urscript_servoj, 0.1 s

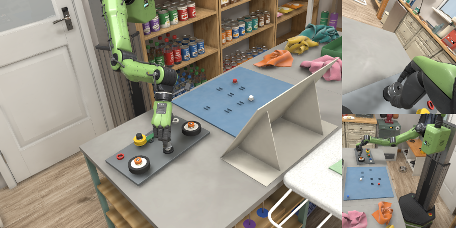R joints 33 39 61 -78 52, 546 -584 63, -4 -4 -100, 34 -94 2, 22, tips 15 21 124, 15 72 125, 7 44 75, -10 40 66. Torso joints 697. Base. Camera 1098 -1326 760, -48 69 -54, 85 51 -12
servoj([0.5786, 0.6737, 1.0702, -1.3610, 0.9102])
rq_move(196)
set_thumb([0.015, 0.021, 0.124])
set_index([0.015, 0.072, 0.125])
set_middle([0.007, 0.044, 0.075])
set_ring([-0.010, 0.040, 0.066])
set_torso([0.697])
set_base([0.000, 0.000, 0.0000])

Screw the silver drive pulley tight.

servoj([0.5883, 0.6692, 1.0600, -1.3432, 0.7610])
set_thumb([0.015, 0.020, 0.124])
set_middle([0.006, 0.044, 0.074])
set_base([0.000, 0.000, 0.0002])
